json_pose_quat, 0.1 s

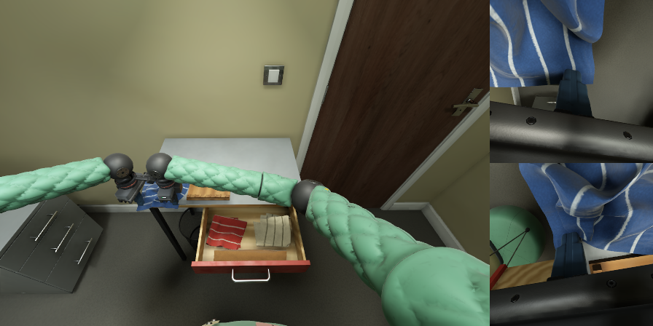R 593 287 814, -3 0 -100, 100 0 -3, 0. L 591 427 814, -3 0 -100, -99 14 3, 0. Base. Head 0 46. Camera 142 7 1516, 69 0 -72, 0 -100 0
{"right": {"position": [0.593, 0.287, 0.814], "rotation": [0.012, -0.706, -0.708, 0.010], "gripper": 0.000}, "left": {"position": [0.591, 0.427, 0.814], "rotation": [0.013, 0.656, -0.755, -0.011], "gripper": 0.000}, "base": [0.000, 0.000, 0.000], "head": [-0.001, 0.800]}

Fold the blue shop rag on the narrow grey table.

{"right": {"position": [0.591, 0.286, 0.814], "rotation": [0.013, -0.706, -0.708, 0.011]}, "left": {"position": [0.590, 0.428, 0.813], "rotation": [0.014, 0.656, -0.754, -0.011]}}
